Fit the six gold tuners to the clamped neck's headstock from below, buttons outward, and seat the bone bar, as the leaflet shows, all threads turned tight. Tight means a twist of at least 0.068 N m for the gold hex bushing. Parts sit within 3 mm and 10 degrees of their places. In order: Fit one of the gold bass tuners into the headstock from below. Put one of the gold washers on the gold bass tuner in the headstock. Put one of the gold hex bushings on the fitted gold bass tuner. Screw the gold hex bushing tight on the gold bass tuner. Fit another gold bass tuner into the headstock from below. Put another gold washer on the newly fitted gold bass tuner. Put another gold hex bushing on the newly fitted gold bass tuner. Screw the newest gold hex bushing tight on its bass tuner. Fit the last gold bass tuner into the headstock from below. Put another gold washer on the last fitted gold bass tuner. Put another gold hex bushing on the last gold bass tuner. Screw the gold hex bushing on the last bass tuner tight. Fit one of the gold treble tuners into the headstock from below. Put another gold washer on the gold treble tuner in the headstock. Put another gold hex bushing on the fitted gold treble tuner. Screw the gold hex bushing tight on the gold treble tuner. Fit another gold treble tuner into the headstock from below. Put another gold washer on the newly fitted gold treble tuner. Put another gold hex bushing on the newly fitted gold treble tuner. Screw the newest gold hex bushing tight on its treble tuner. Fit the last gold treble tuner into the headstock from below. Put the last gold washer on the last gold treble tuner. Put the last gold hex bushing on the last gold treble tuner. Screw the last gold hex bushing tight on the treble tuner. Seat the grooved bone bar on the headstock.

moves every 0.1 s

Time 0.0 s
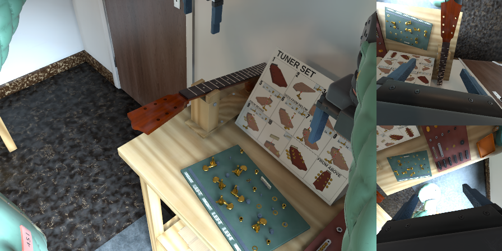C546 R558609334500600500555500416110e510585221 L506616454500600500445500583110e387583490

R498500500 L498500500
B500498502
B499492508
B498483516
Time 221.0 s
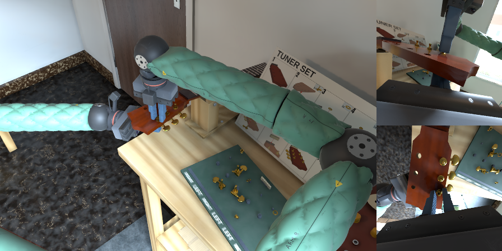C546 R477678431500600500595500470016e575632352 L477688431590484461460500408000e306677424

R501500498500453500500
R500499499500475500500
hold
L501496499
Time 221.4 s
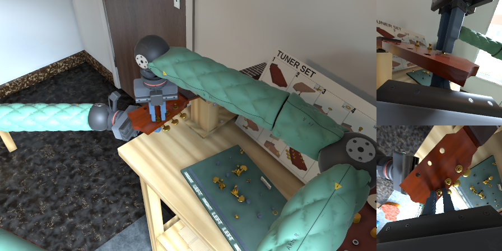C546 R477678431500600500599500512016e575634353 L477688431590484461460500408000e306677424

R500501498
hold
R500500498501500500484 L500497498
hold
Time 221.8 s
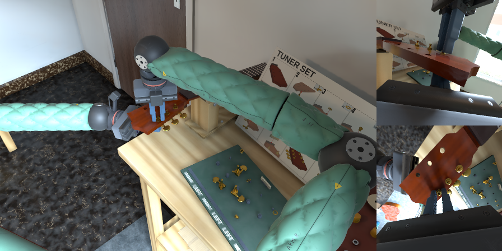C546 R477678431500600500599500512010e575634353 L477688431591484461460500408000e306677424

hold
L501497498
R501500498500502500500
R501500498500520500500
R501500498500542500500
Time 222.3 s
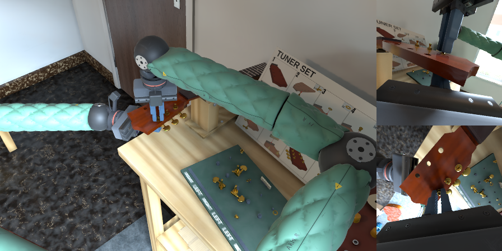C546 R477678431500600500600500502009e575634353 L477688431590484461460500408000e306677424

R501500498500556500500e497488499
R501500498500558500500
R501500498500558500500e496485498
R501500498500559500500
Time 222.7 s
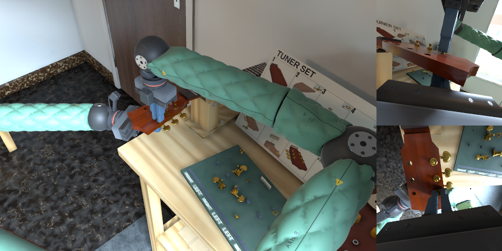C546 R477678431500600500570500429009e575628351 L477688431590484461460500408000e306677424

R501500498500558500500
R501500498500557500500e494484499
R501500498500557500500
R500500498500559500500
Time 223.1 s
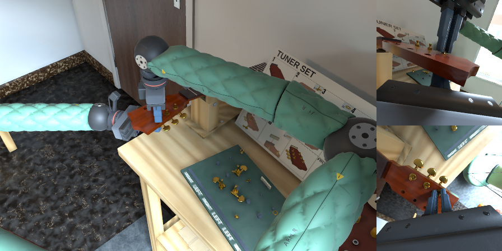C546 R477678431500600500496500400009e573621349 L477688431590484461460500408000e306677424

R501500498500559499500e492482498
R501500498500559499500
R501500498500558500500e491481498
R501500498500559500500 L501496498
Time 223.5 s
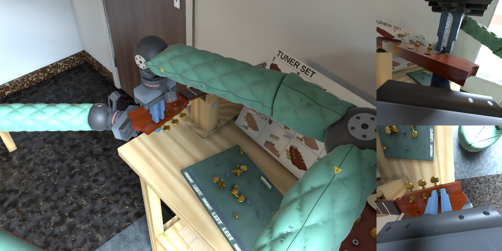C546 R477678431500600500423500436009e571613347 L477688431590484461460500408000e306677424

R501501498500561500500
R501501498500560499500e487478497
R501501498499562499500 L501497499
R501501498499561499500
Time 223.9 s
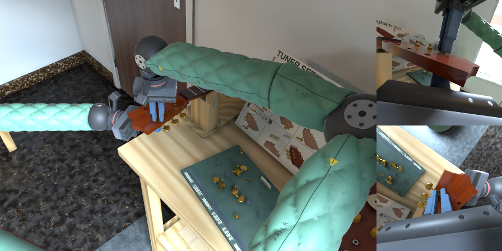C546 R477678431500600500402500518009e567603345 L477688431591484461460500408000e306677424

R501501498500561500500e485476497
R501501498500560500500
R501501498500560499500
R501501498500562499500 L500497498
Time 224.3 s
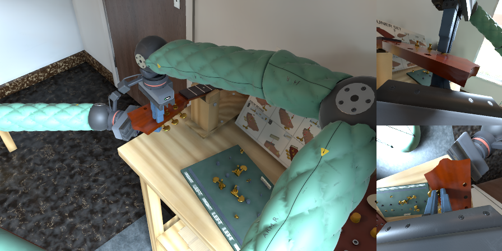C546 R476678431499600500451500587009e561592342 L477688431590484461460500408000e306677424

R501501498500560499500e475473496
R501501498499561499500
R501501498499552499500
R501501498500531500500
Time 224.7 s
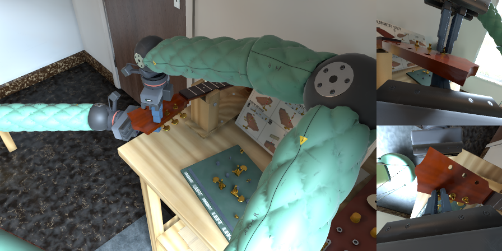C546 R476678431500600500531500595009e552580338 L477688431590484461460500408000e306677424

hold
R501501498500501500500
hold
R500500498500500500500
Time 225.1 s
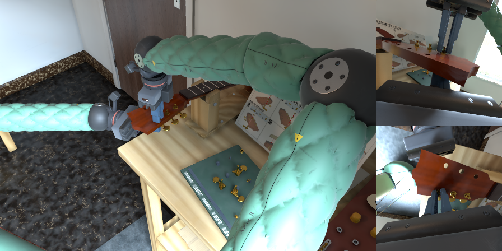C546 R476678431499600500539500592009e551579338 L477688431590484461460500408000e306677424

hold
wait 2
R501500498500475500510
R501501498500451500507
R501501498500439500500
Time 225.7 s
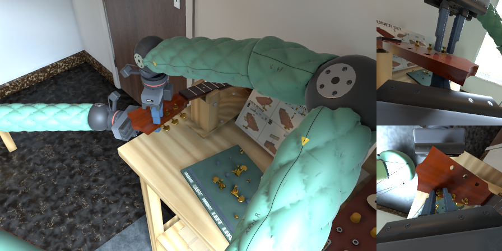C546 R477678431500600500508500600019e555584339 L477688431590484461460500408000e306677424

R500501498500438500500
R500500499500440500500e517531512
R500500499500439500500
R500500498501439501500
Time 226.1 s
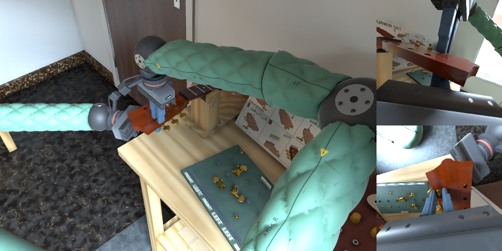C546 R477678431500600499428501570016e563596343 L477688431590484461460500408000e306677424

R501500498500439501500e513530510
R501500498500440500500
R500500499500439500500
R500501498501439500500e509528510
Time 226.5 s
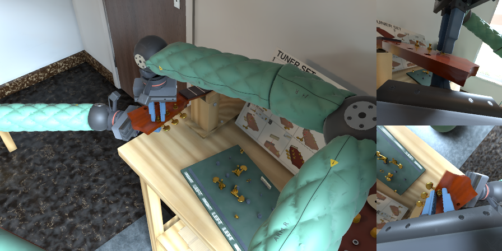C546 R477678431500600499400500500016e569607346 L477688431590484461460500408000e306677424

R501501498501440500500 L501496498
R500500498500441500500e505523509
R500500499500442500500 L501497498
R500500499500442500500
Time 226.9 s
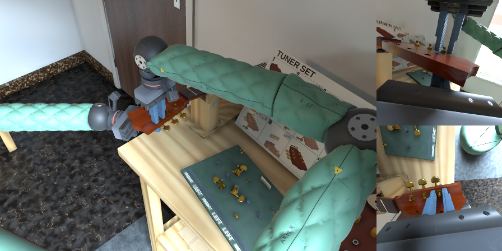C546 R477678431501600500443500418016e572616348 L477688431591484461460500408000e306677424

R500500498500442500500e503523508
R500501498500442500500
R500500498500443500500e502518506
R501501499500442500500
